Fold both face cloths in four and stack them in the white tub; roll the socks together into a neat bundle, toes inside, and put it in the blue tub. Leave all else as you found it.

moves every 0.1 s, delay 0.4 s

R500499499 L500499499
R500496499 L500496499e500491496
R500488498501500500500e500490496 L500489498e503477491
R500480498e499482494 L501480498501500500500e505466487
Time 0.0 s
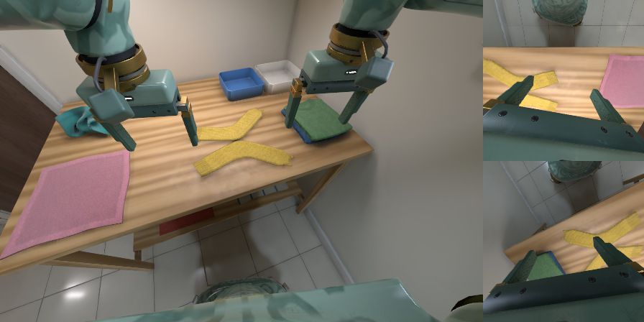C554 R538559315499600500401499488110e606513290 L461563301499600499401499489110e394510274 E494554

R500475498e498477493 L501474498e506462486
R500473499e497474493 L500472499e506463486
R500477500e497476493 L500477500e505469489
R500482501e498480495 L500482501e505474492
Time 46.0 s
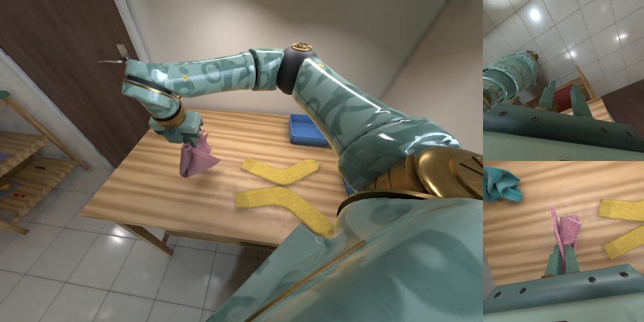C549 R461585338505595532599500487008e528535341 L378586238500600500436500576030e380535165 E460549

R500519499501501502500e502506501
R499524500501500504500e505511502
R496523500501500506500
R490521501501500508500
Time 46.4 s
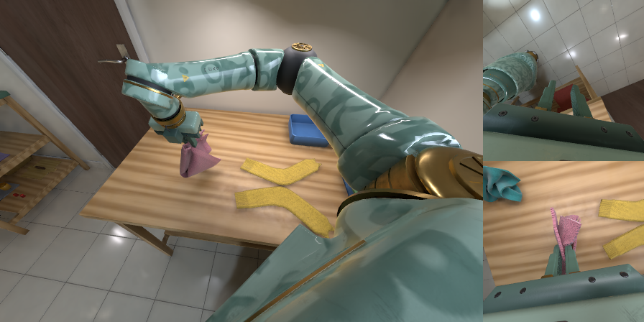C549 R461587338504594533599500486008e528535341 L378586238500600500436500576030e380535165 E460549

R483518502501500510500e500513500
R482516502501500511500e500511499
R484512502501500510500
R491507501501500506500
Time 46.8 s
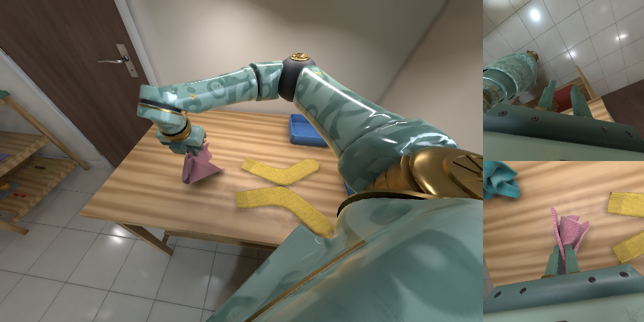C549 R459596338497594534599508486008e529541341 L378586238500600500436500576030e380535165 E460549

hold
hold
hold
hold
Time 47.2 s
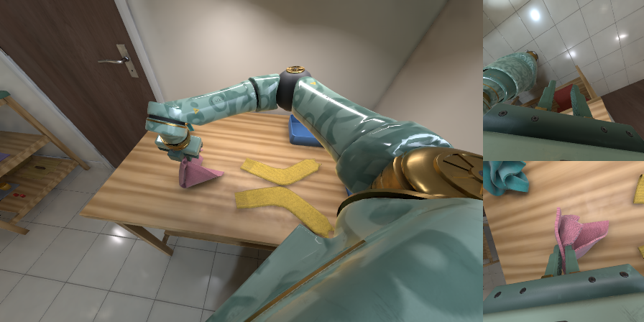C549 R452602339486593535597520486008e529546341 L378586238500600500435500576030e380535165 E460549

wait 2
R506507497500500505500
R513515494499499510500
R519521492498499514500
R521524490498498516500
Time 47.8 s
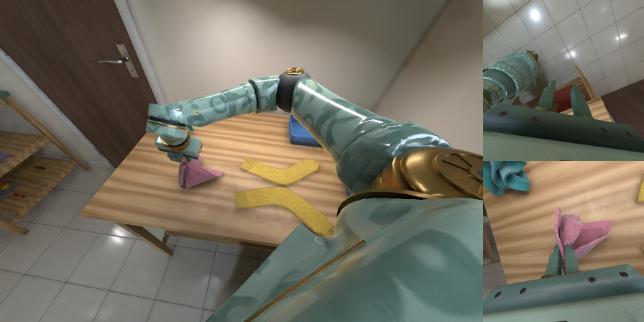C549 R452602339485592535597520486008e529546341 L378586238500600500436500576030e380535165 E460549

R520524490498498515500
R518521492498498513500
R515519494498499510500e531509496
R514516495498499507500e521493500
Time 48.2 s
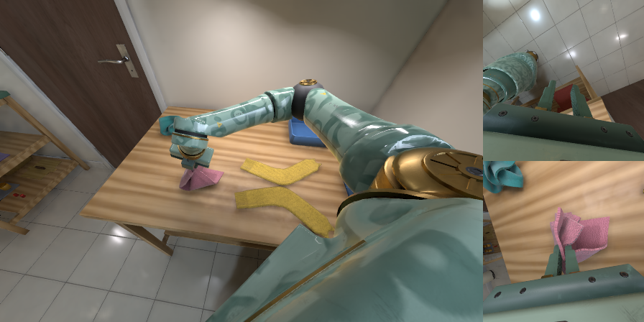C549 R459611336468589533592538487008e545556342 L378586238500600500436500576030e380535165 E460549

R509509497499499504500e511490501
Re504495500
hold
hold
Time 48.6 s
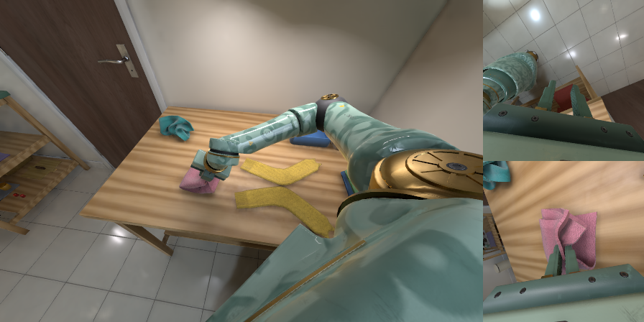C549 R466619333454584530585551488008e558559340 L378586238500600500436500576030e380535165 E460549

hold
R505501498498499499500
R509502497496498499500
R507501499497498500500
hold
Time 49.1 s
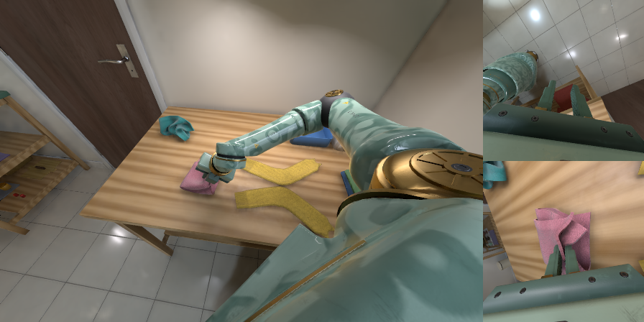C549 R467620333453583529585552488008e559558340 L378586238500600500435500576030e380535165 E460549

hold
hold
R500500499500500500522
hold
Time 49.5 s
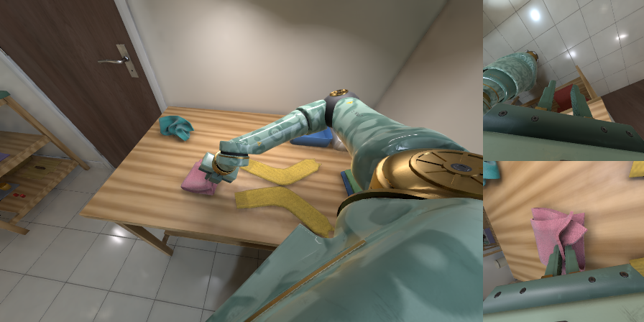C549 R469621333454585525586550488008e562558340 L378586238500600500436500576030e380535165 E460549

hold
R501499500
hold
R507494499499500498500
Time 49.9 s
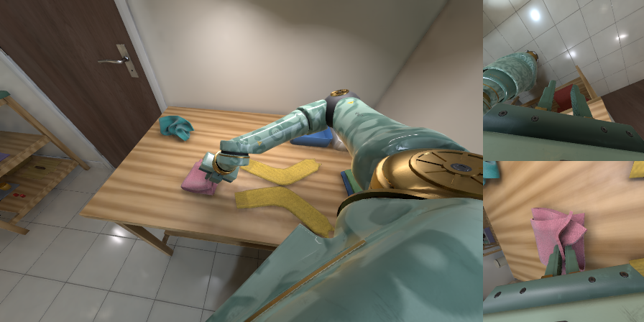C549 R469621333454585525586550488029e562558340 L378586238500600500436500576030e380535165 E460549

R517487498499500495500
R520484497500500492500
R517485497501500490500
R510487498502501487500
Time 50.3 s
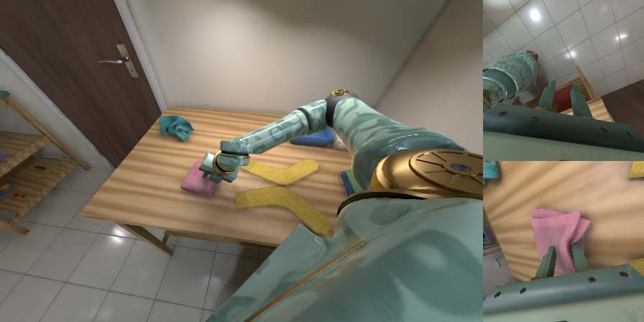C549 R470621332454585525586550488030e563557340 L378586238500600500436500576030e380535165 E460549

R505489499503502485500
R503490500504502484500
R503490500505502485500
R502492500504502488500e472483503
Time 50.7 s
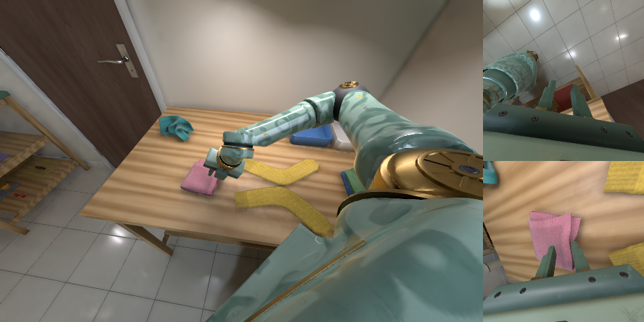C549 R477614332465590526591539488030e562551341 L378586238500600500435500576030e380535165 E460549

R502494500503501491500e477486501
R502496499502501494500e487492501
hold
R500499500
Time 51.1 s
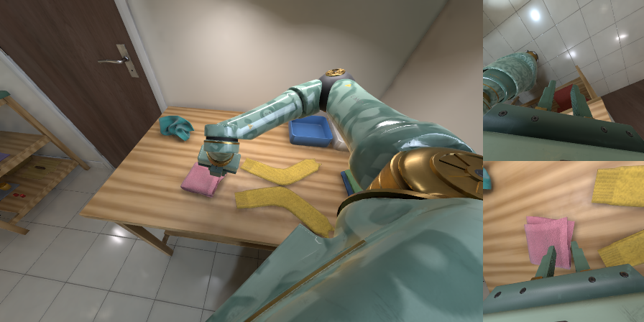C549 R478611331484594531597521487030e553547343 L378586238500600500436500576030e380535165 E460549

hold
R500500500500500500540
R497507500500503500540
R494517499500508500528
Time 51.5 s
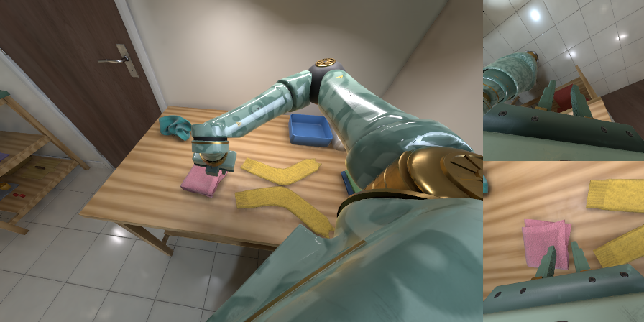C549 R479609331493594534598512486030e546542343 L378586238500600500436500576030e380535165 E460549

R491524499500511500500
R490527499500512500500
R491526499500511500500
R492523498500510500500
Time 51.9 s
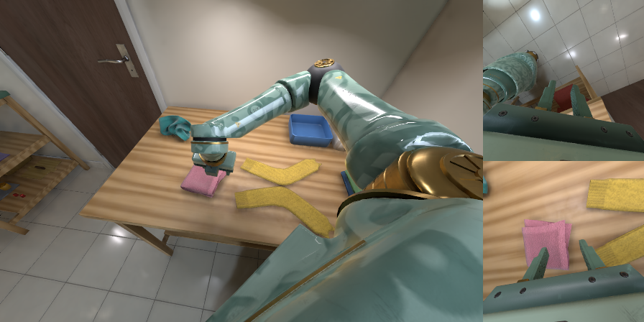C549 R478610331494594534598512484070e545543343 L378586238500600500436500576030e380535165 E460549

R494515499500507500500
R498508500
R500504500
R501503500
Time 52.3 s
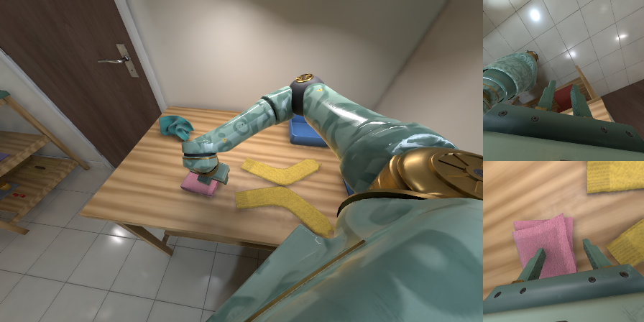C549 R474622331501594534593511466073e536552342 L378586238500600500436500576030e380535165 E460549

hold
R501501500500500500500
hold
hold
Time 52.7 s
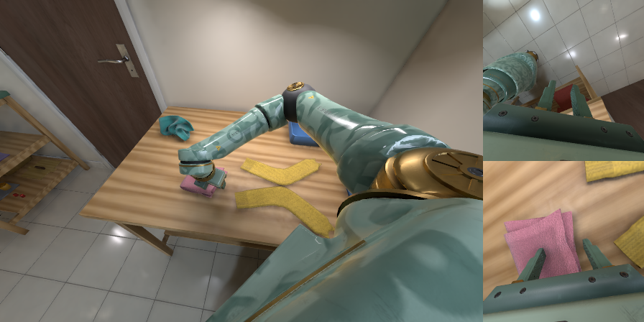C549 R473626331502594534592512462073e534554341 L378586238500600500436500576030e380535165 E460549

hold
R501502500
R501503500
hold
